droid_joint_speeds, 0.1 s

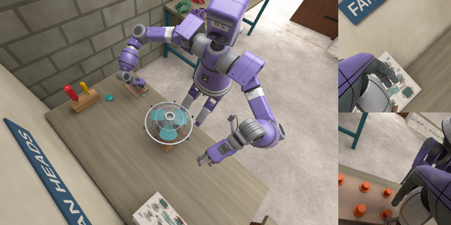R joints 79 67 -94 89 104 -88 -142, 302 -368 45, 0 0 -100, -94 35 0, 12, tips 15 28 124, 15 66 125, 6 44 74, -10 40 66. L joints 56 62 -8 115 69 -88 14, 478 320 359, 10 -3 -99, -96 25 -10, 64, tips 15 -7 124, 24 -86 125, 7 -87 125, -10 -40 66. Torso joints 492. Base. Camera 760 291 1040, -41 -30 -86, -70 71 8

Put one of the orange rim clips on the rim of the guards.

[-0.07, -0.06, -0.01, -0.09, -0.02, 0.06, -0.05, 0.87, 0.000, 0.000, 0.000, 0.000, 0.000, 0.000, 0.000, 0.000, 0.000, 0.000, 0.000, 0.000, 0.00, 0.00, 0.00, 0.00, 0.00, 0.00, 0.00, 0.33, 0.000, 0.000, 0.000, 0.000, 0.000, 0.000, 0.000, 0.000, 0.000, 0.000, 0.000, 0.000, 0.000, 0.000, 0.000, 0.00]
